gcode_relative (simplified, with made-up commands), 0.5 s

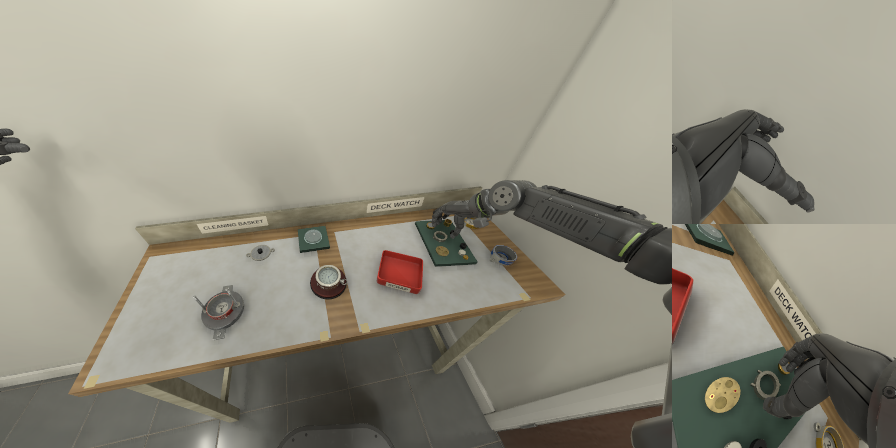R 593 -338 49, 0 0 -100, 84 54 0, 46, tips 12 10 104, 18 69 105, 3 69 105, -10 70 102, -22 68 93. L 500 501 367, 79 -58 -22, -58 -81 3, 81, tips 13 10 103, 18 -89 104, 3 -90 105, -11 -90 102, -24 -88 86. Base. Camera 135 -2 518, 72 -2 -69, -3 -100 0

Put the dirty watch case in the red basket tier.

T1 G91 G1 X-1.1 Y0.4 Z-18.0 A-0.1 B0.0 C2.5 S46.0
